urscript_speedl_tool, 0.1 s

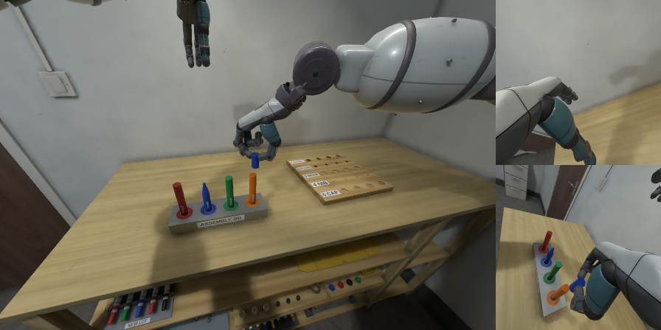R 21 227 413, 1 100 -1, -87 1 50, 7, tips 24 37 133, 27 73 135, 9 56 79. L -136 -14 555, 0 100 0, 41 0 -91, 119, tips 22 14 152, 30 -130 154, 6 -130 154. Base. Camera 1262, 0 52 86, 100 0 0

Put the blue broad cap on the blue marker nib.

speedl(in_tool([0.147, 0.167, -0.064, 0.00, 0.00, 0.00]), a=5) # right
rq_move(255) # right
set_thumb([0.000, 0.000, 0.000]) # right
set_index([0.000, 0.000, 0.000]) # right
set_middle([0.000, 0.000, 0.000]) # right
speedl(in_tool([0.000, 0.000, 0.000, 0.00, 0.00, 0.00]), a=5) # left
rq_move(0) # left
set_thumb([0.000, 0.000, 0.000]) # left
set_index([0.000, 0.000, 0.000]) # left
set_middle([0.000, 0.000, 0.000]) # left
set_base([0.000, 0.000, 0.00])
